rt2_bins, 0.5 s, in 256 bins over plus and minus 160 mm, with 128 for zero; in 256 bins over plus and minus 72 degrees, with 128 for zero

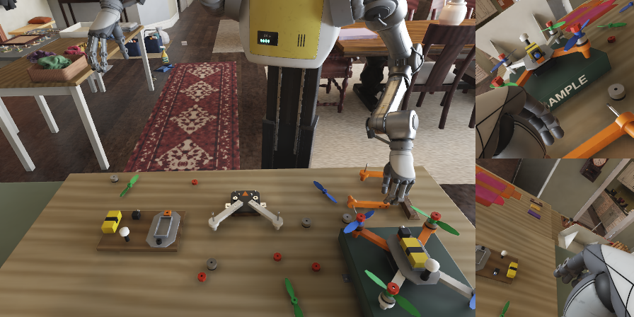R 328 -484 1250, 0 0 -100, 100 0 0, 104, tips 9 -10 133, 25 112 135, 7 113 135, -11 113 131. L 233 399 876, 5 -6 -100, -95 -31 -3, 31, tips 15 -27 134, 26 -74 135, 7 -74 135, -11 -43 71. Base. Camera 1029 220 1532, -74 -31 -59, -37 93 -3

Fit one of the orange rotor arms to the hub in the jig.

0 128 128 128 128 128 128 0 128 128 128 128 128 128 128 128 128 128 128 128 128 127 104 130 131 129 179 128 128 128 128 128 128 128 128 128 128 128 128 128 128 128
